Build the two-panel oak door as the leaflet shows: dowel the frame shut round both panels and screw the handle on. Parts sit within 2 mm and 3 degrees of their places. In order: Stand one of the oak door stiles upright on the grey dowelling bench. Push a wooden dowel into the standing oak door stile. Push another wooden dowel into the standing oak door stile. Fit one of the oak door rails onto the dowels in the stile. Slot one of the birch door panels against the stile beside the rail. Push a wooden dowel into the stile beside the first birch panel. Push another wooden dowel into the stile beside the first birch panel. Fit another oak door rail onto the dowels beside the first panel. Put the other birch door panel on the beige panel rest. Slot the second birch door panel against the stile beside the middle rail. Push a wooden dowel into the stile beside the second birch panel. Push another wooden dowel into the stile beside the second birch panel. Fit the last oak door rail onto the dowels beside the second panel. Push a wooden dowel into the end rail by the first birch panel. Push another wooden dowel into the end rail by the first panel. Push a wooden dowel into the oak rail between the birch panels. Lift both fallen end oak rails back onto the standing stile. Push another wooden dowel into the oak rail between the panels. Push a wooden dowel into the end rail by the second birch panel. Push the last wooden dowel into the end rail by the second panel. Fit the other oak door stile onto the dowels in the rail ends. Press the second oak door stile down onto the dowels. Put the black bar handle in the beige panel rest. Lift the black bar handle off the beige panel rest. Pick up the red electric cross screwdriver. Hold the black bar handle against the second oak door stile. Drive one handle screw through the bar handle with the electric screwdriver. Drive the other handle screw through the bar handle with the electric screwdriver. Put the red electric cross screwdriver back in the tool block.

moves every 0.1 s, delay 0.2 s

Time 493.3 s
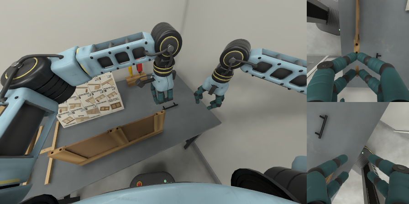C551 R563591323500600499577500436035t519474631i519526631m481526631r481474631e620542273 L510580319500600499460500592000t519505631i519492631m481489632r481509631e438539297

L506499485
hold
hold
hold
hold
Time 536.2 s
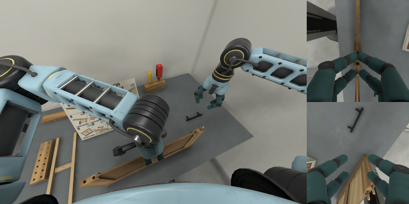C551 R563591323500600499577500436035t519474631i519526631m481526631r481474631e620542273 L499596273499600501463499593000t519506631i519493630m481490631r481510631e427538295

hold
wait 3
L498500498
hold
hold
hold
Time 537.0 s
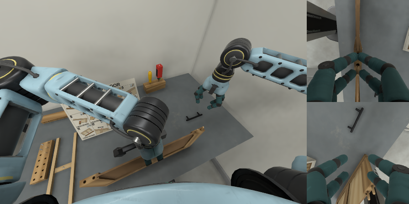C551 R563591323500600499577500436035t519474631i519526631m481526631r481474631e620542273 L499596273499600501463499593000t519506631i519493630m481490631r481510631e427539295

hold
L499500500
L499502500
L499506500
L499508499
L499507499
hold
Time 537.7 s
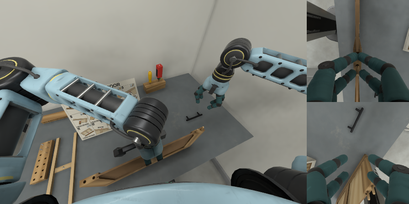C551 R563591323500600499577500436035t519474631i519526631m481526631r481474631e620542273 L499598273499600501463499593000t519506631i519493630m481490631r481510631e427540295

L499501499501500500500
hold
hold
hold
Lt500499499i500502499m500504499r500497499
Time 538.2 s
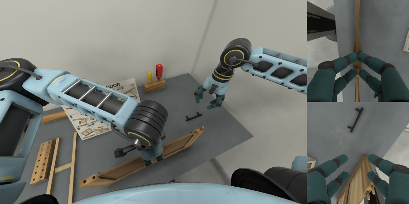C551 R563591323500600499577500436035t519474631i519526631m481526631r481474631e620542274 L499599273499600501463498593000t519506631i519493630m481490631r481510631e427540295

Lt500503500i500498500m500500499r500500499
Lt500508500i500493500m500496500r500504500
Lt500508501i500492501m500495501r500505501
Lr500505501
hold
